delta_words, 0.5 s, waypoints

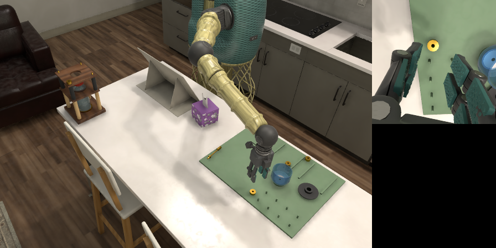R 316 1099 884, 0 100 0, 93 -1 38, 44. Base. Camera 1250, 0 67 74, 100 -1 0

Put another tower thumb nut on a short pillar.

R left 2 down 70 near 1 ccw 35 B500500500
